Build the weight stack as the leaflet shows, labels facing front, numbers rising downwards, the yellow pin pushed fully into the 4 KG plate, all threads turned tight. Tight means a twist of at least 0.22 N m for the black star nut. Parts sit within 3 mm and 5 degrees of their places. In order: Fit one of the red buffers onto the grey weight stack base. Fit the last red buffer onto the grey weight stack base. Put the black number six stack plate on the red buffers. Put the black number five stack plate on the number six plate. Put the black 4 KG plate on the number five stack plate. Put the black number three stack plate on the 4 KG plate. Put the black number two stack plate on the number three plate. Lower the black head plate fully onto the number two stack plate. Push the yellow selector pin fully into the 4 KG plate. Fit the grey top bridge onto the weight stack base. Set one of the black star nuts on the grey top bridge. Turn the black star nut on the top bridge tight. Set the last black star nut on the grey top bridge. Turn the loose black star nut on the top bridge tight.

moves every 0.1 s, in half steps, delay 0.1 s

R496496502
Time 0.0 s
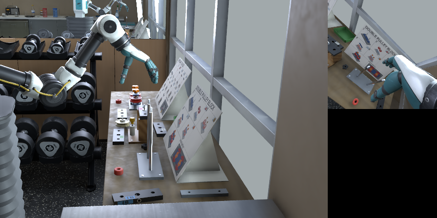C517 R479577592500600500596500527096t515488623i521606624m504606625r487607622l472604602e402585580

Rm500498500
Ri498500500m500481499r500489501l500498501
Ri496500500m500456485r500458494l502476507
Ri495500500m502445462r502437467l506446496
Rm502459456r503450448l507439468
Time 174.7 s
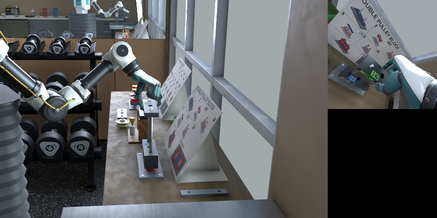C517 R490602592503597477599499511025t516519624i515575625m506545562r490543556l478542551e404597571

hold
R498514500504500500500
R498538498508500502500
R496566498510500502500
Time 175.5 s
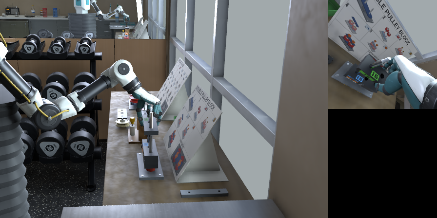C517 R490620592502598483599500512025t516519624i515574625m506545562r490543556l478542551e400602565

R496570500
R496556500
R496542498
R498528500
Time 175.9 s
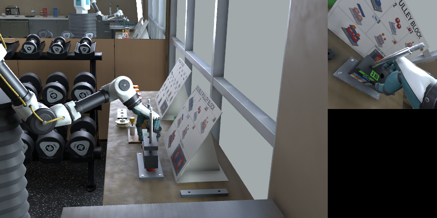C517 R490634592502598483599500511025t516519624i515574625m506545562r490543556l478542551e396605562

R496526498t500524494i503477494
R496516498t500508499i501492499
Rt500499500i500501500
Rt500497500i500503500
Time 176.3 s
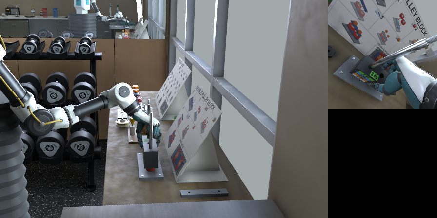C517 R490639591503598483599499511027t516518624i516575625m506545562r490543556l478542551e395606561

Rt500496500i500504500
Rt499489500i499510500m500499505r500498504l500498504
Rt499491500i499510500m500499506r500499504l500499503
Rt499495500i499504500m500501507r500498507l501498506
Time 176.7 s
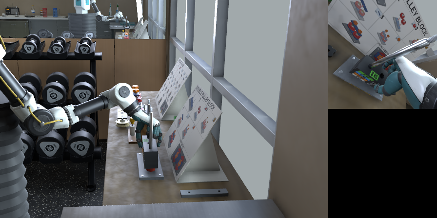C517 R490639591503598483599499511038t516510624i515583626m506544565r490542558l478541553e395606561

Rm500500506l500500503
Rt500501500i500498500m500500505r500500503l500500503
Rm500499504r500500502l500500502
Rt500501500r500500502
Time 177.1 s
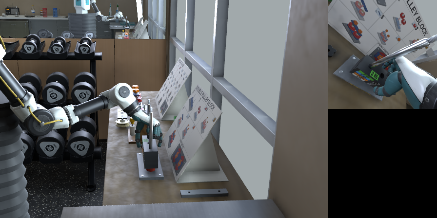C517 R490639591502598483599499511041t515508624i515585625m506544573r490541563l478540557e395606561

hold
Rr500500502l501500501
hold
R498496502
R500496502l500499501
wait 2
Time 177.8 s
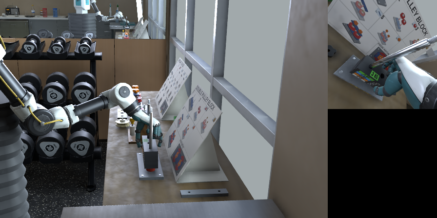C517 R490639592502598483599500511041t515508624i515585625m506543574r490540566l479539560e395606561

hold
R496476500
R494458500
R476442500
R452444497
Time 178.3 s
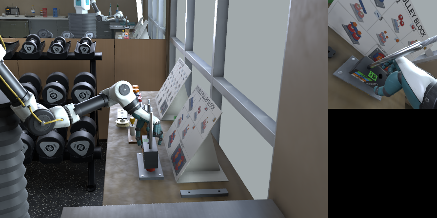C517 R490636592503598483599499511041t515508624i515585625m506543574r490540566l479539560e395606561

R420448492
R406450490t500496500i500505500
R434436489504506494500
R480416490510512488500
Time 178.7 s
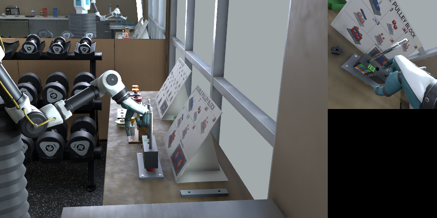C517 R478626590503599483599499511042t515508624i515586626m506543574r490540566l479539560e386609563

R524400492516518480500
R548396493520520478500
R554396493524520476500
R550400495527518475500
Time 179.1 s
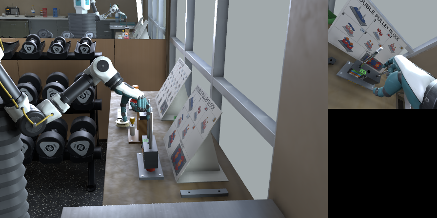C517 R479609589513599492599487501047t515505624i515590625m506543574r490540566l479539560e388607565

R540412497529516473500
R532424499529514471500
R524444500529512471500
R520458502529512469500
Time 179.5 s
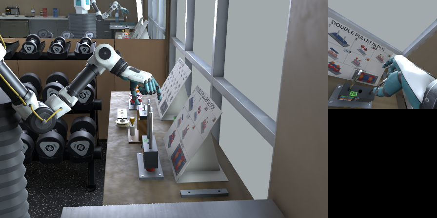C517 R489593589529595508595472486047t515505624i515590625m506543574r490540566l479539560e396605563

R518470502527514467500
R518474502523516466500
R520472504521518466500
R522468504519518468500
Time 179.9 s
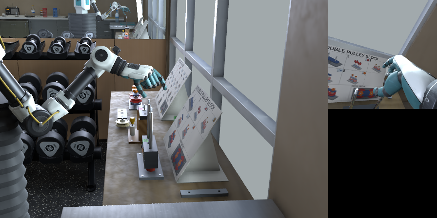C517 R494586589550584520585456472047t515505624i515590625m506543574r490540566l479539560e393607561

R520466506515514470500
R516470508508510476500
R508480506504506486500
hold
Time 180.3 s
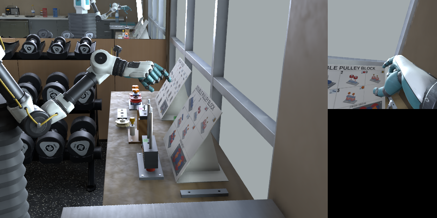C517 R499580590567571522573445459047t515505624i515590625m506543574r490540566l479539560e392607561

hold
hold
B502503504
B509512515
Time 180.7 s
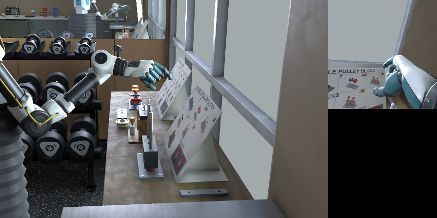C517 R500579591569570522571444458047t515505624i515590625m506543574r490540566l479539560e392607562

B518525530
B526537544
B531546553
B533549557
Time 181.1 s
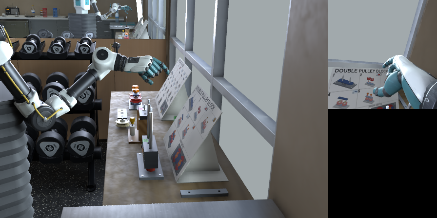C517 R497578619566569529575444464047t515505624i515590625m506543574r490540566l479539560e392607578

B531547555
B527540547
B520529535
B510514518
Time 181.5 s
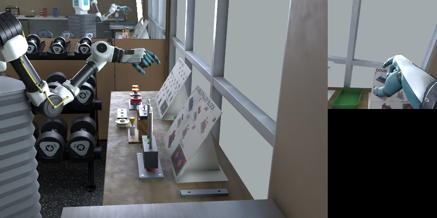C517 R487579666561570537579443476047t515505624i515590625m506543574r490540566l479539560e389607609

B506507510
B511509515
B522517527
B532526539
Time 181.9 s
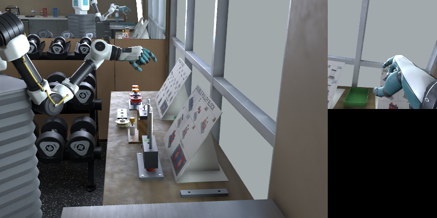C517 R483578675560569541580444479047t515505624i515590625m506543574r490540566l479539560e388607617

B539532547
B541535551
B540535550
B536531545
